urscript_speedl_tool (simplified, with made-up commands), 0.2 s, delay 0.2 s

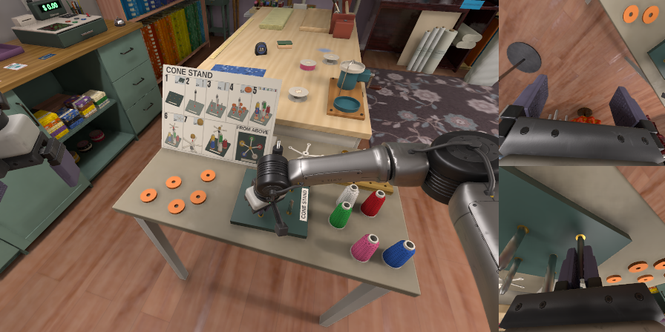R 34 538 347, -11 98 18, -87 0 -48, 10. L -340 271 218, 0 100 0, 94 0 34, 94. Base. Head -20 47. Camera 607, 0 73 68, 100 0 0

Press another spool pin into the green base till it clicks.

right: speedl(in_tool([0.004, 0.000, 0.023, 0.00, 0.00, 0.00]), a=5)
right: rq_move(255)
left: speedl(in_tool([0.000, 0.000, 0.000, 0.00, 0.00, 0.00]), a=5)
left: rq_move(0)
set_base([0.000, 0.000, 0.00])
set_head([0.00, 0.00])
